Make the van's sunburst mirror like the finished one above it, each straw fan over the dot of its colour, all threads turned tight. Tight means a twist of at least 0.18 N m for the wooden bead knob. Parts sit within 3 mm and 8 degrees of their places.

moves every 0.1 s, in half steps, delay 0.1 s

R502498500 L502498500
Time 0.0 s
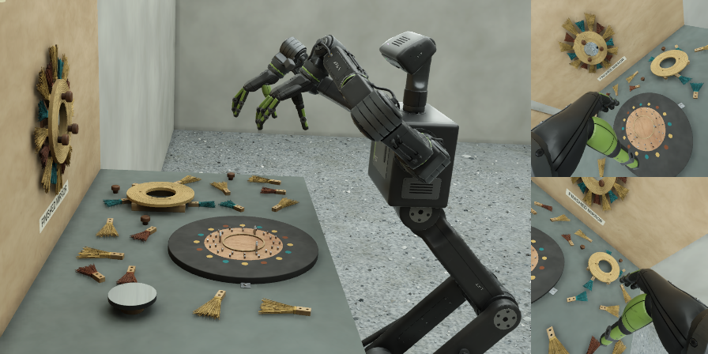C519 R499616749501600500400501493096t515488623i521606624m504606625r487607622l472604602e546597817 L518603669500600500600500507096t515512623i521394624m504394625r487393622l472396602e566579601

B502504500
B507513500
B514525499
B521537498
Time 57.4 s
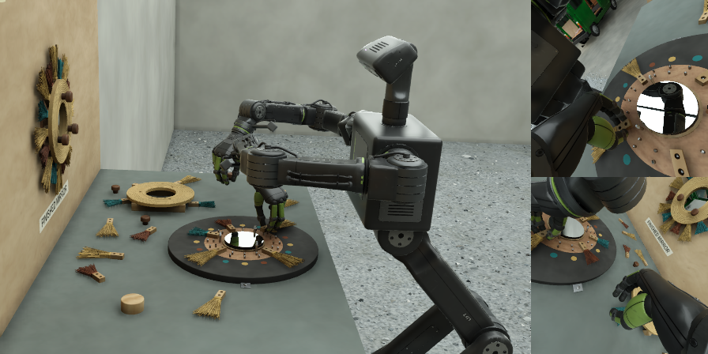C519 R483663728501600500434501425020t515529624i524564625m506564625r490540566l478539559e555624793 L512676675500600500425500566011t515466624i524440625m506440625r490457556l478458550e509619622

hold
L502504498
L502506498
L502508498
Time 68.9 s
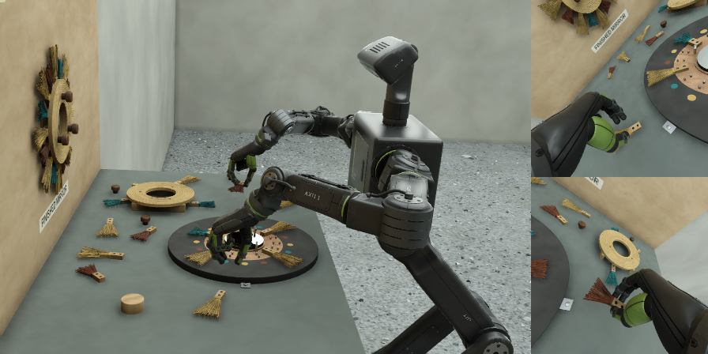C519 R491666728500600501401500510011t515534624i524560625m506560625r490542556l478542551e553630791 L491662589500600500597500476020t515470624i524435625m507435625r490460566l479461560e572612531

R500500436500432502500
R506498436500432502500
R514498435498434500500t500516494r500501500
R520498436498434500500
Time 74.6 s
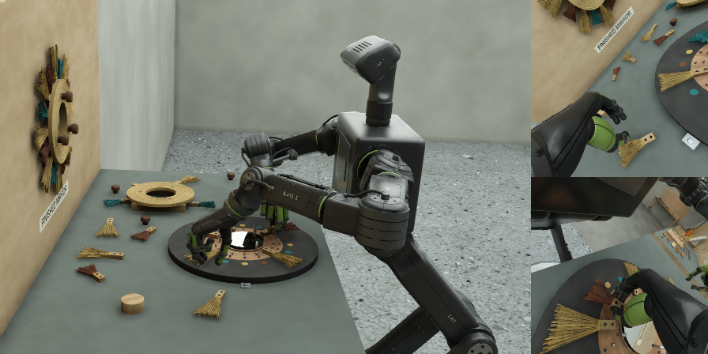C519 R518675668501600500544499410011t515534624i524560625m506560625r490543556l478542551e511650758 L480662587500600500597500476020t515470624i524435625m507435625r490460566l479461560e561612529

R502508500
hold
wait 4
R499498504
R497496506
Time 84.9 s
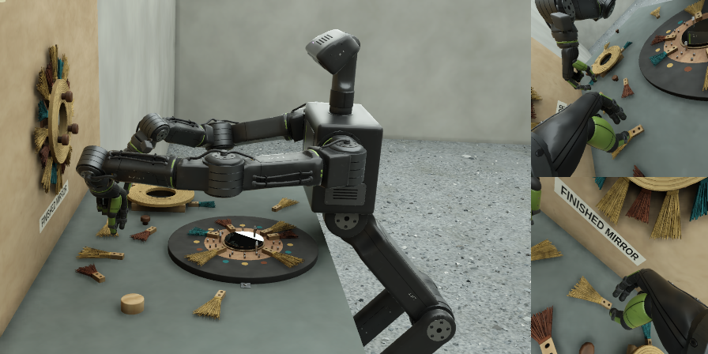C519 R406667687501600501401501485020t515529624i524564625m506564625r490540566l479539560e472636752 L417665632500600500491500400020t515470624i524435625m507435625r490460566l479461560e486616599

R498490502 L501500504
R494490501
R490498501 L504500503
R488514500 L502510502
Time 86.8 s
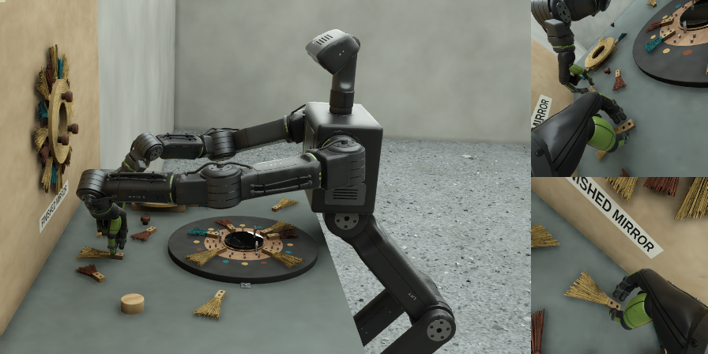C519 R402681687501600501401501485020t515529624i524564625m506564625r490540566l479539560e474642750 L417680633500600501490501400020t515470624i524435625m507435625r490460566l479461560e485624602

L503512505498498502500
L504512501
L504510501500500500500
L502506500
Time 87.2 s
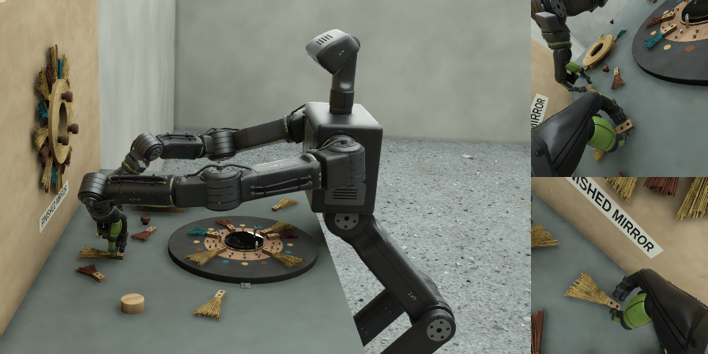C519 R402681687501600501401501485020t515529624i524564625m506564625r490540566l479539560e474642750 L417683634499600500491500400020t515470624i524435625m507435625r490460566l479461560e485626602

hold
L504498503
hold
Lt500495500i500505500m500505500
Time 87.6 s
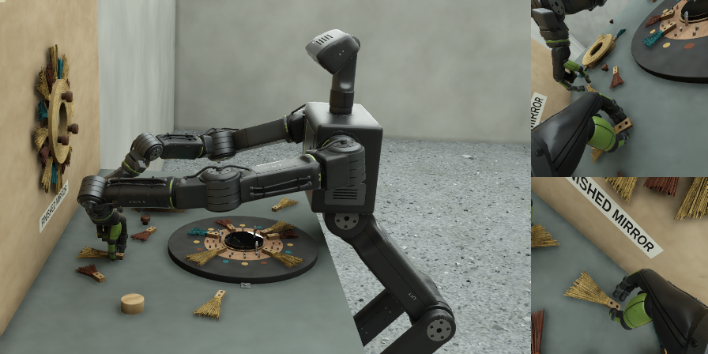C519 R402681687501600501401501485020t515529624i524564625m506564625r490540566l479539560e474642750 L417683634500600500491500400020t515470624i524435625m507435625r490460566l479461560e485626602

hold
Li500505500m500505500
Lt500499500i499503500m500501500
Lt501493498i499503499m499503498r500500499l500500499
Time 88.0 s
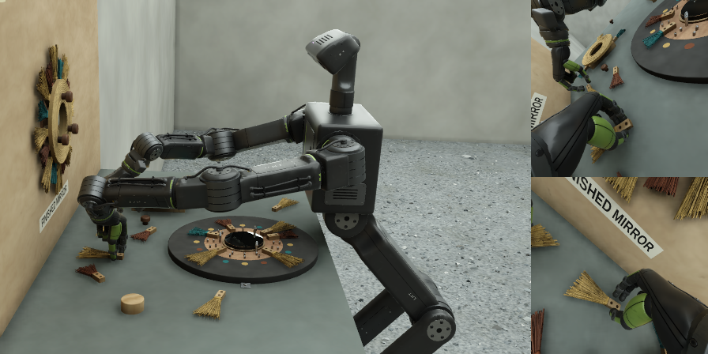C519 R402681687501600501401501485020t515529624i524564625m506564625r490540566l479539560e474642750 L417683634499600500491500400014t515468625i524439626m507439626r490460566l479461560e485626602

Lt502486496i499505498m499506497r500500497l500500497
L504494503t502482494i499507497m499508496l501500497
L504484503i499508497r500500497
L504468503i498509497m500509496r500500497l501499497
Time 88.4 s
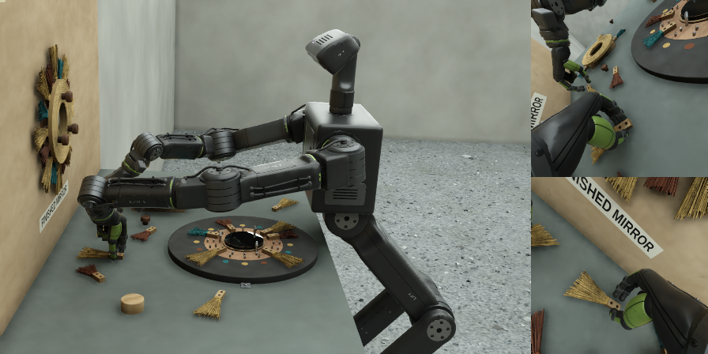C519 R402681687501600501401501485020t515529624i524564625m506564625r490540566l479539560e474642750 L417683634500600500491500400011t515466624i524440625m506440625r490460563l479461557e485625602

L513446506e509470481
L527428512500498500500r500500497e515460462
L548428519500496500500m499508497r500500497l500500498e532462440
L571444528500494500500e544472429
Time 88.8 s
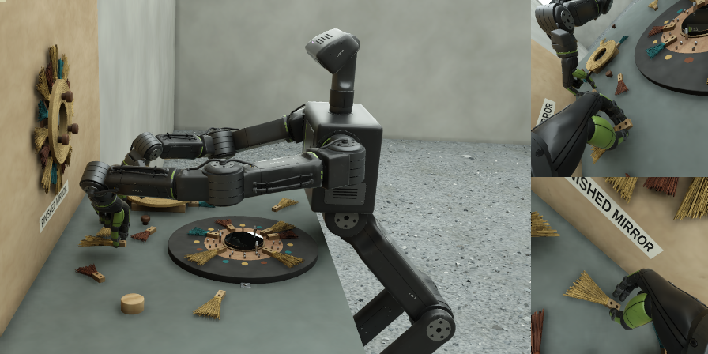C519 R402681687501600501401501485020t515529624i524564625m506564625r490540566l479539560e474642750 L420671635499600500492500400011t515466624i523440625m507440625r490460560l479460554e489618593

L590466536500492500500t501483494r500499497l500500498e554482427
L601486544500492500500e553492435
L609500547500492498500e554498443
L611498547502492498500r499499499l500499499e551494450
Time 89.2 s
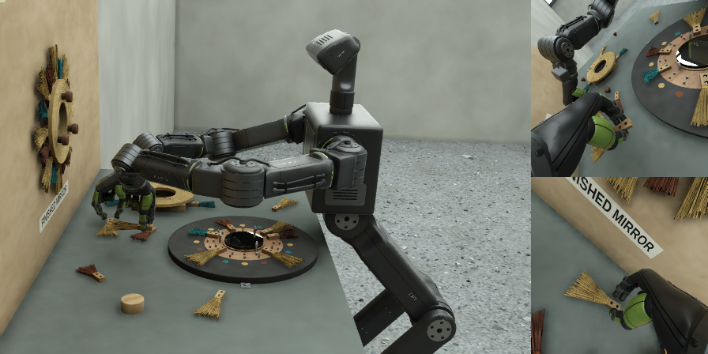C519 R402680687501600501401501485020t515529624i524564625m506564625r490540566l479539560e474642750 L440665643499600499497499400011t514466624i523440625m506440625r490459557l479460552e501615578

L613500548502492498500e548494458
L611496547500492500500e543490465
L599500542500494500500m500509496r500498499l500499499e531490478
L582500535500494500500
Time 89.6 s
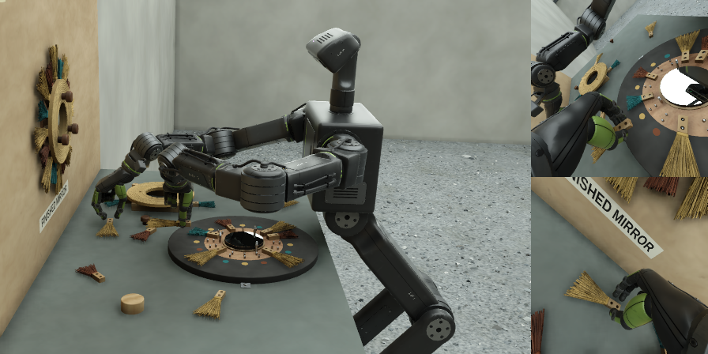C519 R402681687501600501401501485020t515529624i524564625m506564625r490540566l479539560e474642750 L463666652499600500504500400011t514466624i523440625m506440625r490458557l478459551e510613570

L559520526500496498500
L536542517
L517544508
L508532503
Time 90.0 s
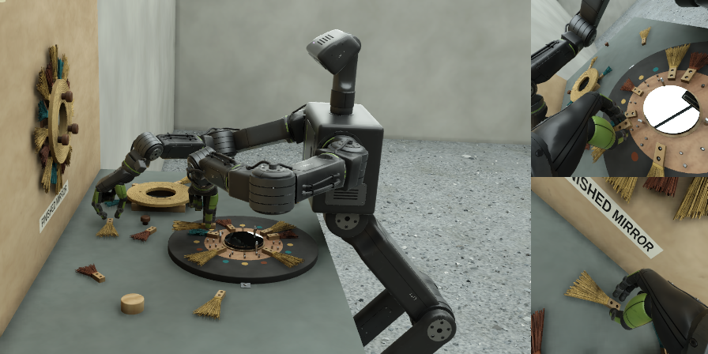C519 R402681687501600501401501485020t515529624i524564625m506564625r490540566l479539560e474642750 L474672656500600500506500400011t514466624i523440625m507440625r490457556l478458551e512615569

L504518503
L502508502
hold
hold
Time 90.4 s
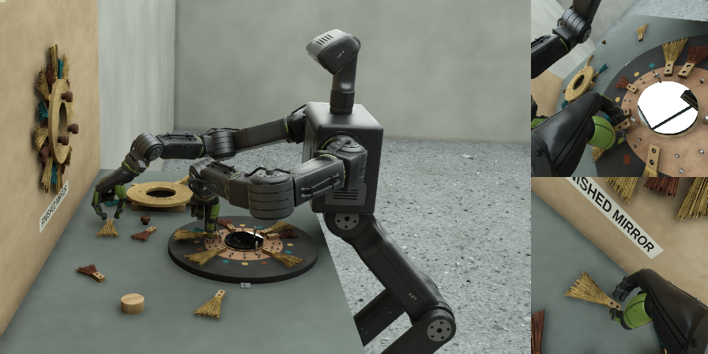C519 R402681687501600501401501485020t515529624i524564625m506564625r490540566l479539560e474642750 L474676656500600500506500400011t514466624i523440625m507440625r490457556l478458551e512616569

hold
R502500502
R500502502 L502500502
R498506502500498500500 L500502502
R500508500
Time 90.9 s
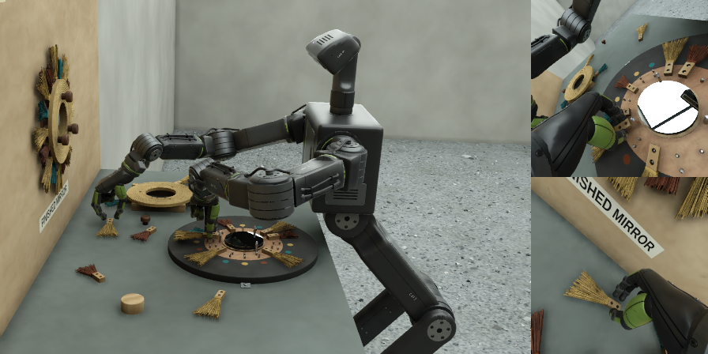C519 R401682687501600501401501484020t515529624i524564625m506564625r490540566l479539560e474642750 L474676656500600500506500400011t514466624i523440625m507440625r490457556l478458551e512617569

R502508500 L502500502
R502508502 L502502502
R502510502 L502506500
R502510502 L502508500
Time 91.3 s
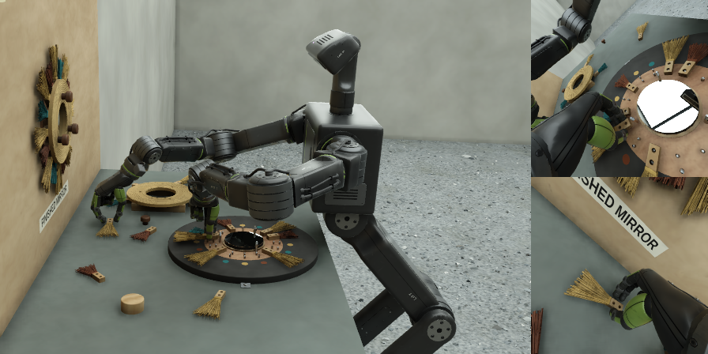C519 R401684687501600501401501484020t515529624i524564625m506564625r490540566l479539560e474643749 L474677656500600500506500400011t514466624i523440625m507440625r490457556l478458551e512617569

R502506500 L502508502
L502508502
L502506502
hold
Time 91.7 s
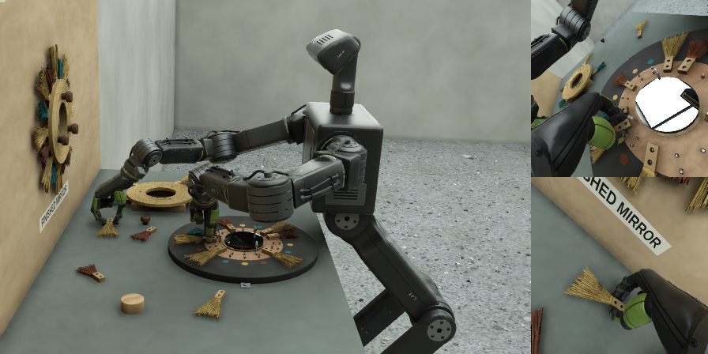C519 R401685687501600501401501484020t515530624i524564625m506564625r490540566l479539560e474644749 L474679656500600500506500400011t514466624i523440625m507440625r490457556l478458551e512618569

hold
Rt500502500m500497500 Lt501485495i499507498m499508497
Rt500504500i500497500m500495500 Lt500493498i500503499m500504499
Rm500495500 Lt500501500i500499500m500499500
Rt500504500i500497501m500495500 Lt500503500i500497500m500497500
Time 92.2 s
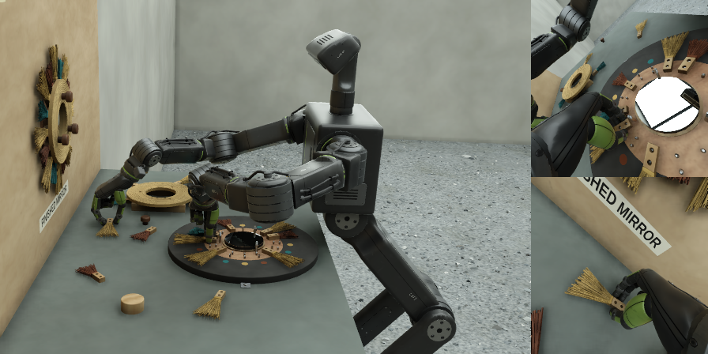C519 R401685687501600501401501484015t515532624i524563625m506561626r490540566l479539560e474644749 L474679656500600500506500400012t514466624i524440625m506440626r490457556l478458551e512618569

Rt500499500i500496501m500500499 Lt500503500i500496500m500496500
Ri500496500
Rt500505499i499498499m500497499
Rt501513496i499497498m500493498r500500498l500501498
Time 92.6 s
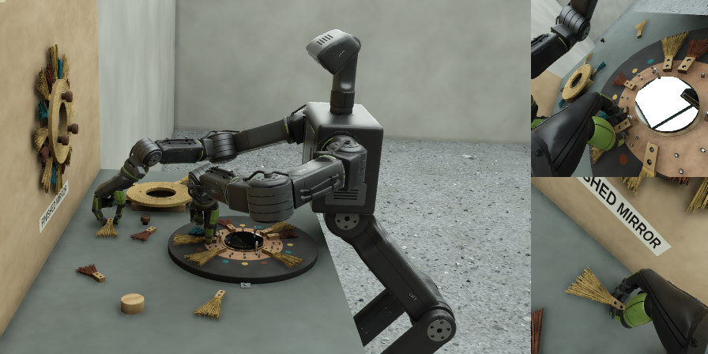C519 R401685687501600501401501484015t515530625i524559626m506560625r490540566l479539560e474644749 L474679656500600500506500400017t514470624i523437625m506437625r490457556l478458551e512618569

Rt502519494i499495497m500491497r500500497l501500497 Lm500498500
R501488504t502519494i499493498 L504488503i500497500m500497500
R501474504t501517494m499491496r500500497l501500497 L504474503
R508452503500496502500t501516495i499492498r500500497 L498452500500494502500i500499500m500499500r500501502l500501501
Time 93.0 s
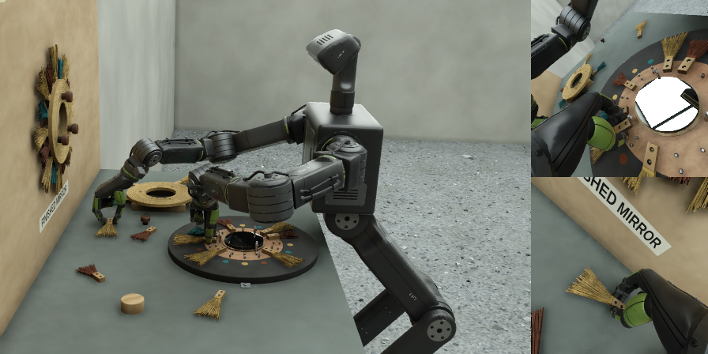C519 R401684687501600501401501484011t516534624i524560625m507559625r490540563l479539557e474643749 L474678656500600500506500400020t514470624i523435625m506435625r490457556l478458551e512617569

R516432500500488500500l500500497e492470515 L491434493500488500500t501501500i500501500r500502504l500501504e511470493
R528426500500476500500r500500497l500500498e492466527 L480442481500476500500m500501500r500503505l501502506e516470488
R542436500500462500500 L468466471500462500500r500502506e524482485
R557454500500450500500r500501497l500501498 L455486460500450500500r500500504l500500502e524490487
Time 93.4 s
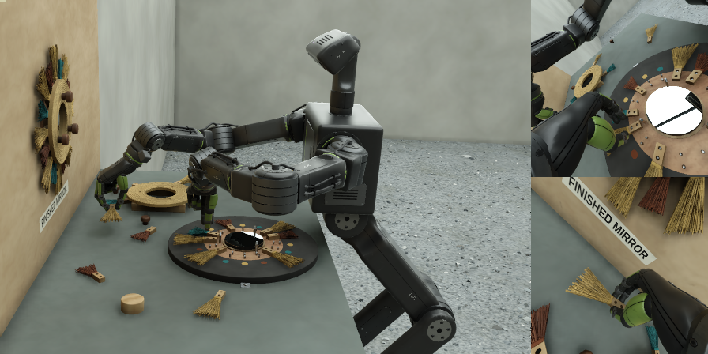C519 R405671687500600501404500471011t516533624i524560625m506559625r490540560l479539554e473637755 L471666653499600500519500402020t515471624i523436625m506435625r490459560l478460555e516612566

R569474499500438500500 L444494452500438500500r500499504l500500502
R573486498498432500500 L439498447500432500500r500500502
R575496498498430500500r499501498l500501499 L439500447500432500500r500500502
R575498496500430500500 L439498445500432500500l500500502
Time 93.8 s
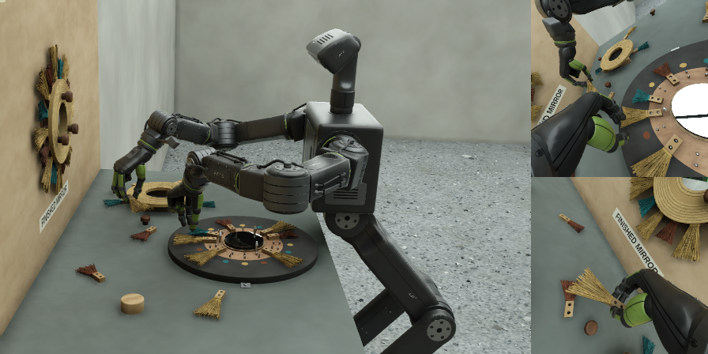C519 R420665686499600501427500432011t516533624i524560625m506559625r491541557l479540552e476639765 L458666643500600501561501421020t515471624i523436625m506435625r490459565l478460558e520611564

R577500496500432500500 L439496445498430502500r500500501
R577502496500432498500 L439496445498430502500e489492507
R575500498500430498500r500502499l500501499 L441498448500430500500e483492510
R575498496500430498500 L441498448500432500500l501501500e474490517
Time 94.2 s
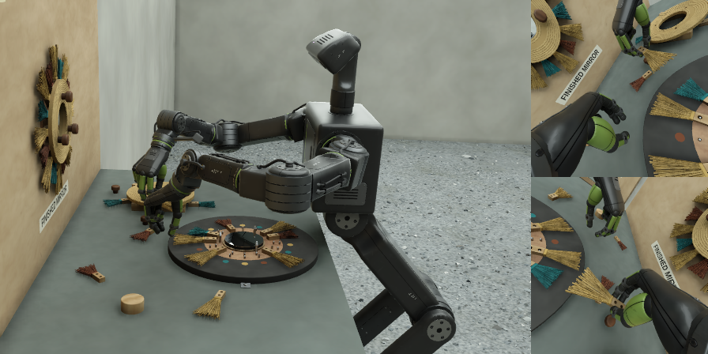C519 R436666685499600501470500405011t516533624i524560625m506559625r490542556l478541552e478641769 L444666630500600500592500461020t515471624i523436625m506435625r490459566l478460559e519610565

R575500496500430498500 L439498447500432500500
R577500496500432498500 L439496447498430502500
R577500496500432500500 L441496448498430502500
R575500496500430500500 L441498448500432500500
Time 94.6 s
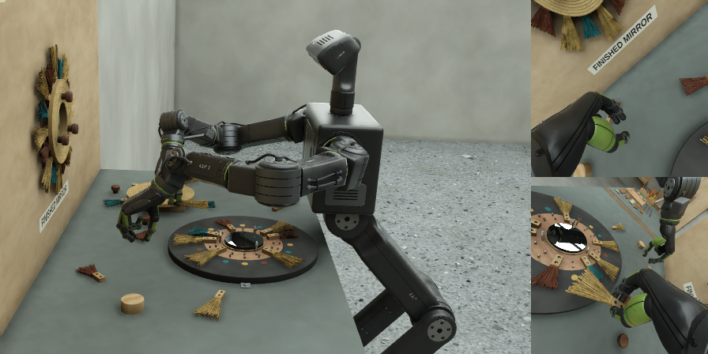C519 R452665684499600500521500402011t516533624i524560625m506559625r490543555l478542551e477643767 L431665619500600500599500512020t515471624i523436625m506435625r490459566l479461559e511609570

R575500498500430498500 L441500448500432500500
R575500496500432498500 L446506452500438500500e448496543
R575500496500432498500 L455518460498446500500
R575498496500432500500 L468536471498460500500
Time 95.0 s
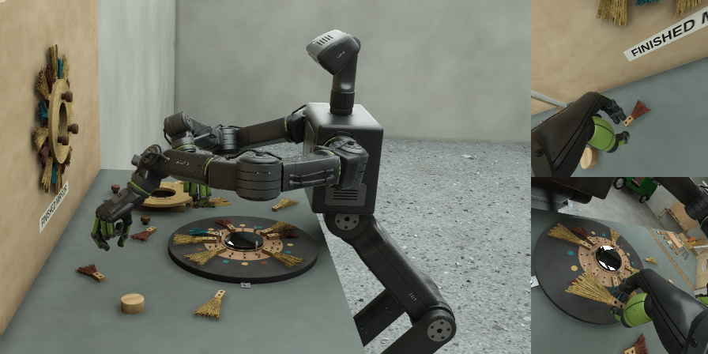C519 R467666682499600499567500425011t516533624i524560625m506559625r490543555l478542551e476644760 L418667607500600501583499556020t515471624i523436625m506435625r490459566l479461559e501608578

R575498496502432500500e492496458 L480552483500476500500
R575498496502432500500e487478462 L491548493500488502500
R575498496500432500500e482458467 L500534498
R569500499500438498500e482450469 L504520503
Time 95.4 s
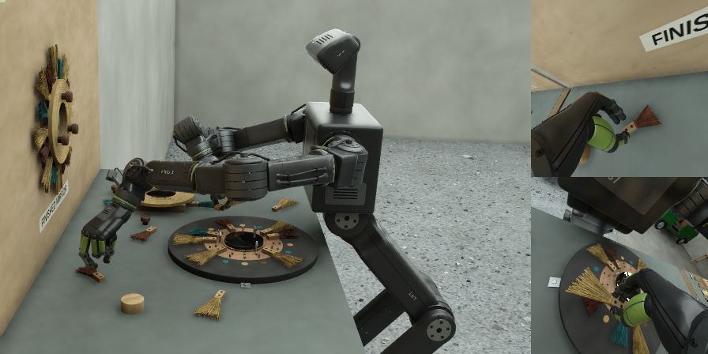C519 R485666681500600499597500474011t516533624i524560625m506559625r490543555l478542551e473639753 L414678604500600501572500569020t515471624i523436625m506435625r490459566l479461559e498613581

R559502500502448498500e484448470 L501508504
R542520500502462500500e491468479 L501502504
R526544500500476500500e498496484
R514548502500488498500
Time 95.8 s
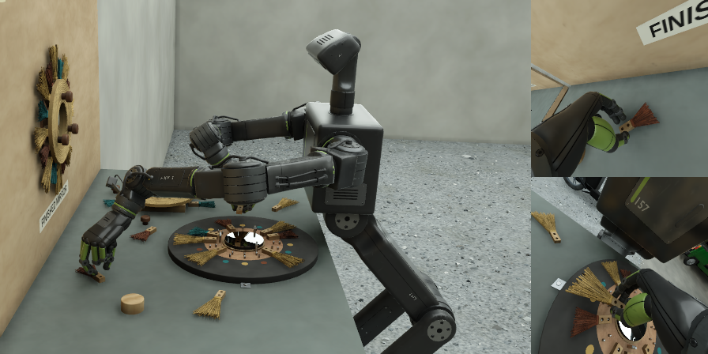C519 R494669680500600500600500503011t516533624i524560625m506559625r490543555l478542551e471632748 L414679604499600501573500569020t515471624i523436625m506435625r490459566l479461559e498614581

R506538503
R502522502
R502510502
hold
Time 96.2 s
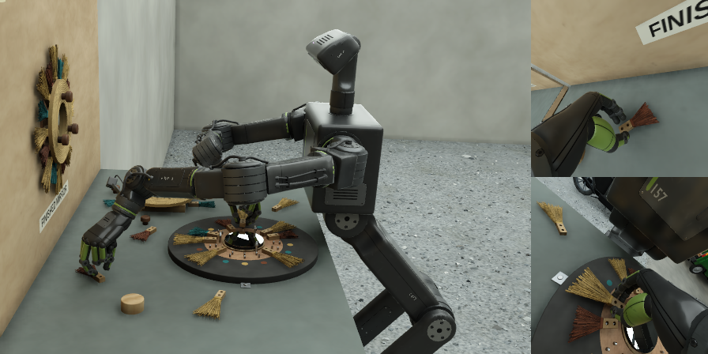C519 R495676680501600500600499506011t516533624i524560625m506559625r490543555l478542551e472636748 L414679604499600501573500569020t515471624i523436625m506435625r490459566l479461559e498614581

Rt500516495m500490495
hold
hold
L500498502
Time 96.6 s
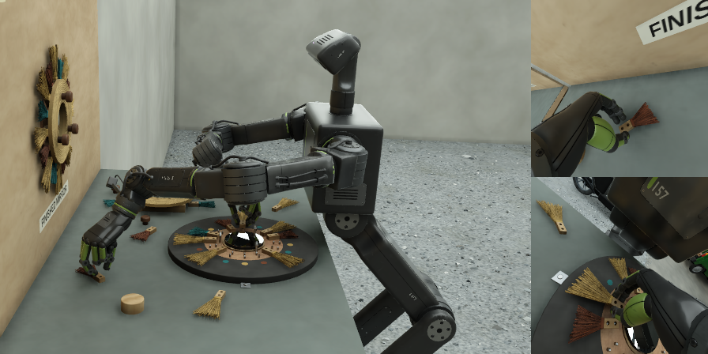C519 R495677680501600500600499506011t515533624i524559625m507559625r490543555l478542551e472636748 L414679604499600501573500569020t515471624i523436625m506435625r490459566l479461559e498614581

R501500504 L496500501
L496504501498500500500
R501502504 L498506502
R502502502 L500508500
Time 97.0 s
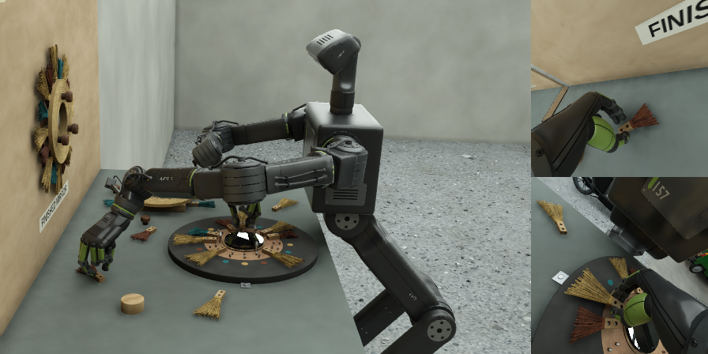C519 R495677681501600500600499506011t515533624i524559625m507559625r490543555l478542551e472636748 L413681604500600500573500569020t515471624i523436625m506435625r490459566l479461559e497615582

R502502502 L502508500
R502504502 L502508502
R502508502 L502508502
R502510502 L502506502
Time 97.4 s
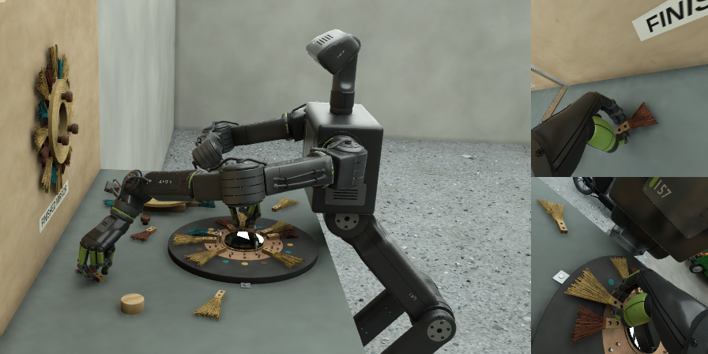C519 R495678681501600500600499506011t515533624i524559625m507558625r490543555l478542551e472637748 L413683604499600500573500569020t515471624i523436625m506435625r490459566l479461559e497616582

R502498502 L502498502
hold
hold
hold
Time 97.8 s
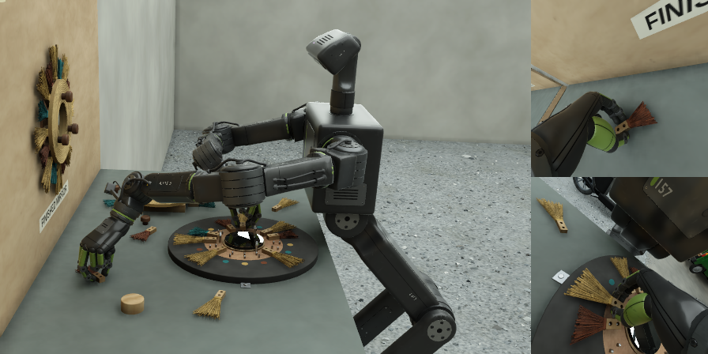C519 R496678681501600500600499506011t515533624i524559625m507559625r490543555l478542551e472637748 L413683604499600500573500569020t515471624i523436625m506435625r490459566l479461559e496616582

hold
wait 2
R500498502
R499500504t502516495
R498502502
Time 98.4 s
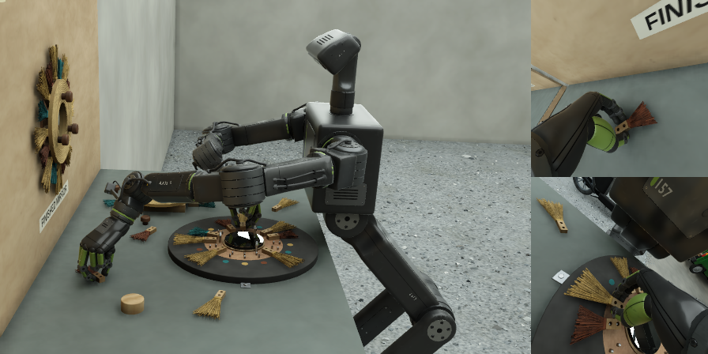C519 R496678681501600500600499506011t515533624i524559625m507559625r490543555l478542551e472637748 L413683604499600500573500569020t515471624i523436625m506435625r490459566l479461559e496616582

hold
R498502500500500502500
R500502500
R502502500
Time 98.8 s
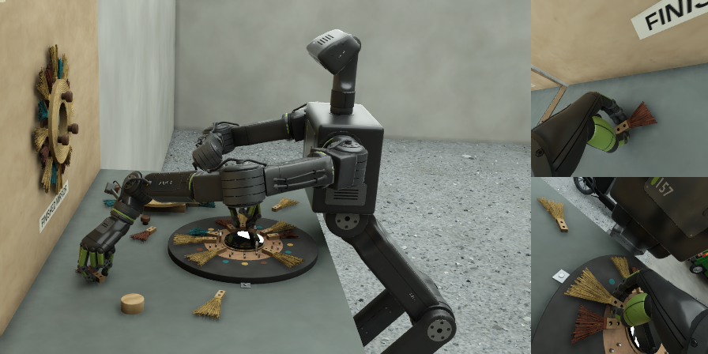C519 R496679681501600500600499506011t515533624i524559625m507559625r490543555l478542551e472637748 L413683604499600500573500569020t515471624i523436625m506435625r490459566l479461559e496616583

R502500500
R504500503
R503500505
hold
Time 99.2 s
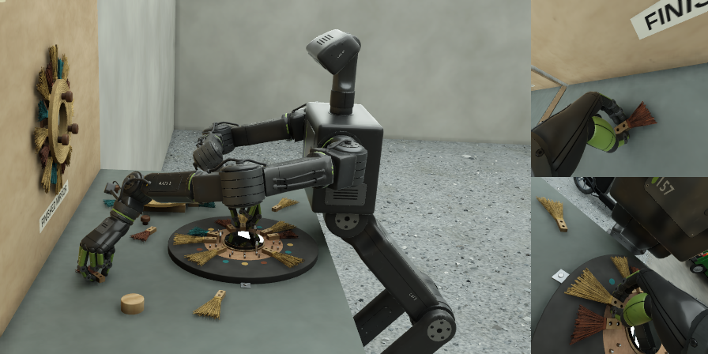C519 R496679681500600500600500506011t516533624i524559625m507559625r490543555l478542551e472637748 L413683604500600500573500569020t515471624i523436625m506435625r490459566l479461559e496616582

R501500504
R499500504
R497502504
R498502502
R500500500
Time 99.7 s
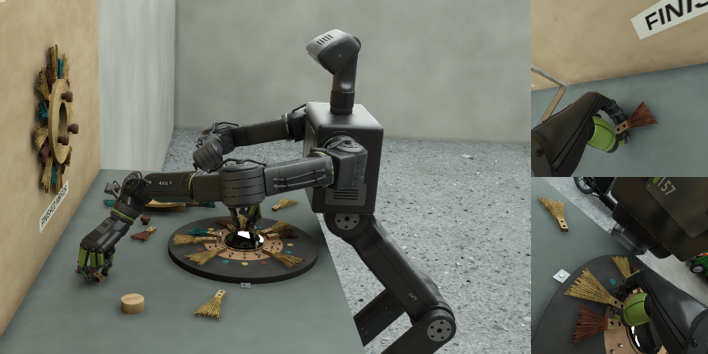C519 R496679681500600500600500506011t515533624i524559625m507559625r490543555l478542551e472637748 L413683604499600500573500569020t515471624i523436625m506435625r490459566l479461559e497616582

hold
hold
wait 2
R500502502
R500504502
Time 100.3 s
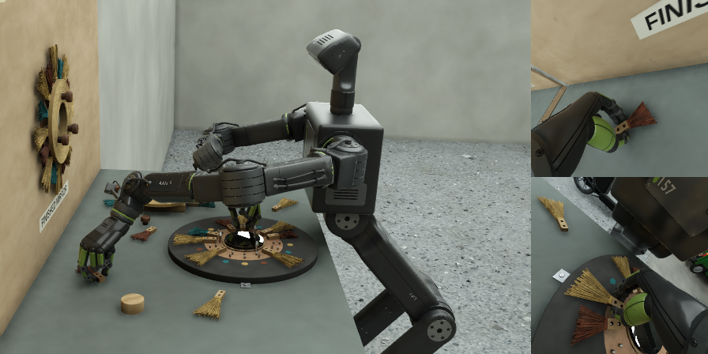C519 R496679681500600500600500506011t515533624i524559625m507559625r490543555l478542551e472638748 L413683604499600500573500569020t515471624i523436625m506435625r490459566l479461559e496616583

hold
hold
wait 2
Rt503516494i498493497m499489495 L502500502
hold
